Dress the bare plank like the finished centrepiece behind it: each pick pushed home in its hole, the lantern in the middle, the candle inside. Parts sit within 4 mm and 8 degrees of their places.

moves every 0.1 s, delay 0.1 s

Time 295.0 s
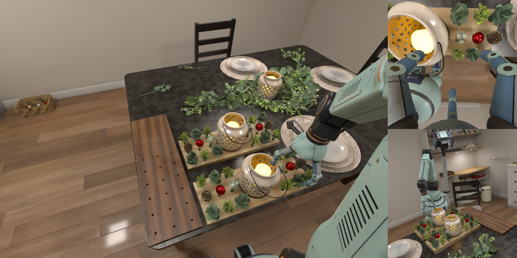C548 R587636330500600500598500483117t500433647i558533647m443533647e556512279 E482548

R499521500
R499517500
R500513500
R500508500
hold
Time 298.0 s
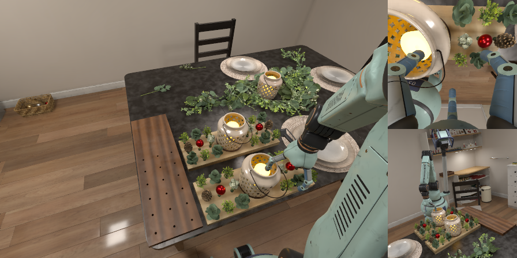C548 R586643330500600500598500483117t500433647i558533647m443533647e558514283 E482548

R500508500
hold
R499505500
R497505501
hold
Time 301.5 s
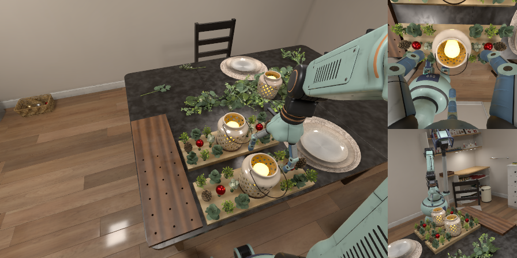C548 R564617334500600500599500483117t500433646i558533647m443533647e548508262 E482548

R503480489
R504477488
R503481490
R502488494
R501495497
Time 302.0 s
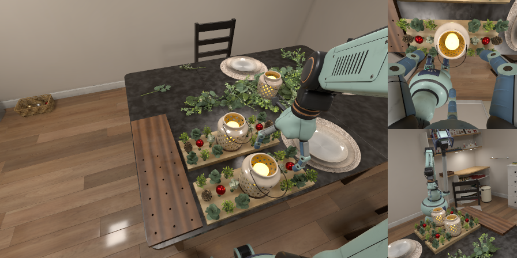C548 R566607329500600500599500483117t500433646i558533647m443533647e546507253 E482548

hold
R500500500
hold
hold
hold
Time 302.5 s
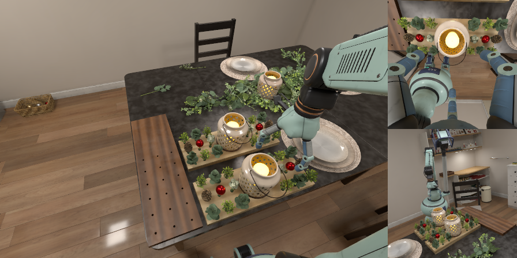C548 R566606328500600500599500483117t500433646i558533647m443533647e546507252 E482548

hold
hold
hold
hold
hold
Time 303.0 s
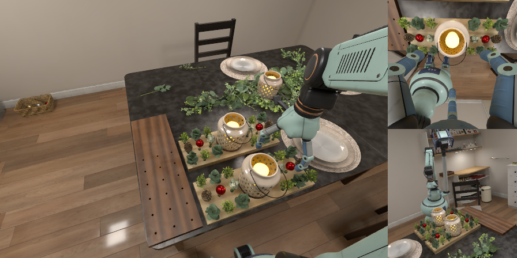C548 R566606328500600500599500483117t500433646i558533647m443533647e546507252 E482548

done
